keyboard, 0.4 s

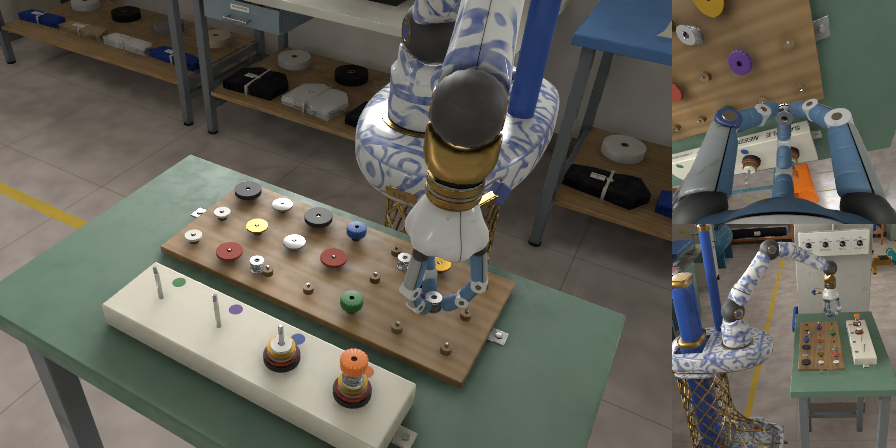R 130 529 538, -1 100 0, 18 0 -98, 16, tips 0 -15 146, 14 8 146, -15 8 146. Base. Camera 1498, 1 62 79, 100 -2 0

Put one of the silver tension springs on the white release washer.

> a77 r31 s22 x15
